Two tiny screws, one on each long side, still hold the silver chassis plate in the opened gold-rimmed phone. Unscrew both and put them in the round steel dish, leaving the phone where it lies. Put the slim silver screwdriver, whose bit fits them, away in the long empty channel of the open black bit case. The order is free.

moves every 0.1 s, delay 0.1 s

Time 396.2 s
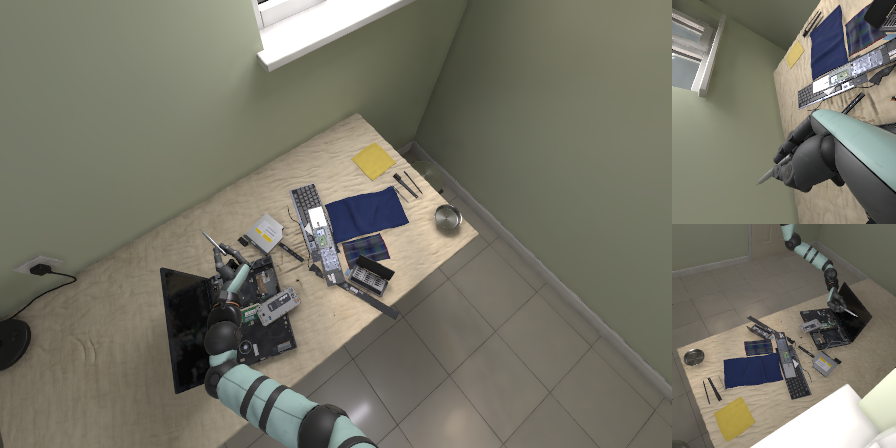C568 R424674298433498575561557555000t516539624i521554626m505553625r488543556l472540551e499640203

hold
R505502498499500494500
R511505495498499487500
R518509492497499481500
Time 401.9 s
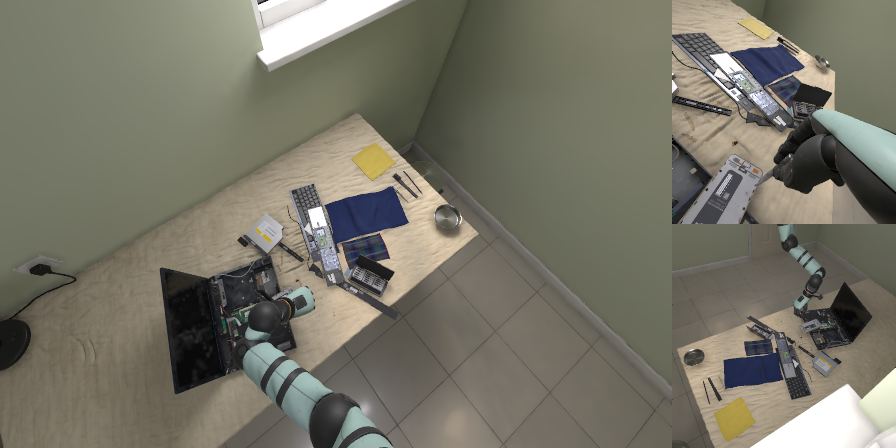C568 R471723270480598497582518554000t515539624i521554626m505553625r488543556l472540551e504642207

R501501499506478503500t503513496m500497499
R500500498506480503500t503515495i499489496m500496499
R500499499505485502500t503517494i499488495m500495498
R499499500503492501500t503518493m500494497
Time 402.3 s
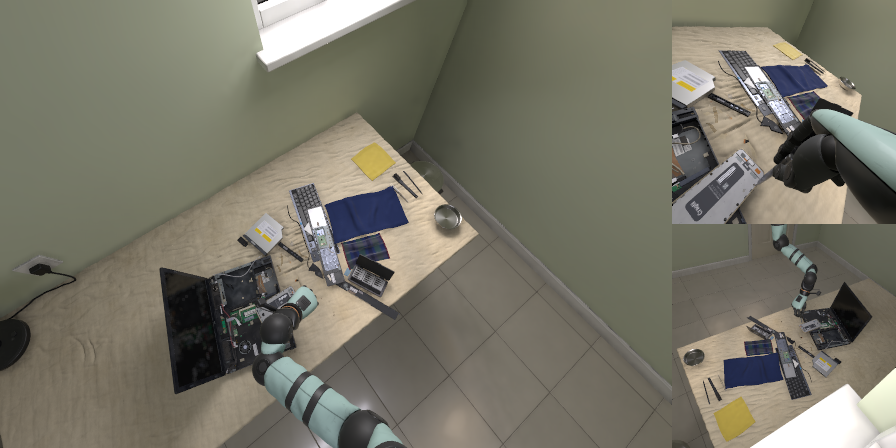C568 R471724270478597499562515577000t516539624i521554626m505554625r488543556l472540551e517646199

Rt503518493i499487495
hold
R500500500500500501500t502512496i499490496m500497499r500500499
hold
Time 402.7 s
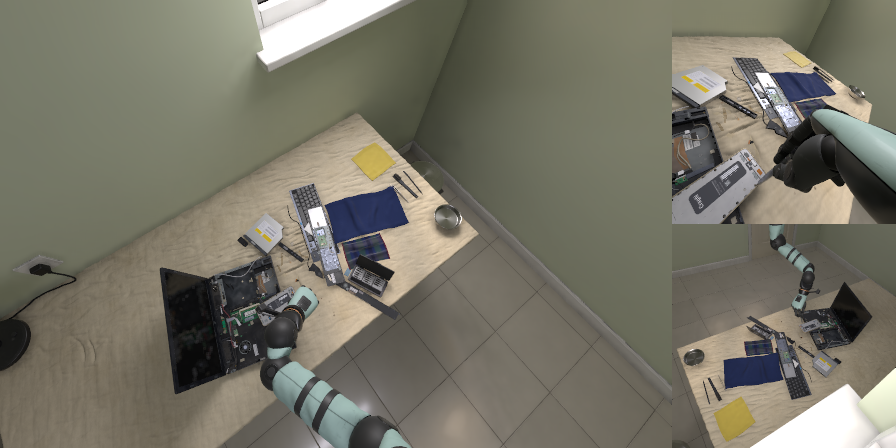C568 R471723270477597500557514581000t516539624i521554626m505553625r488543556l472540551e521646197

hold
Rt503513495
hold
hold
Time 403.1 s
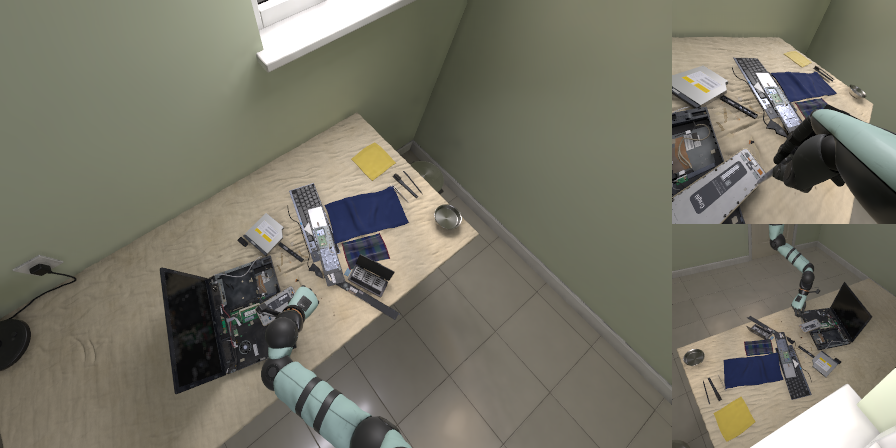C568 R471723270476597500556514581000t515538624i521554626m505553625r488543555l472540551e521646197

R501501500
R501501501
R501501501
hold
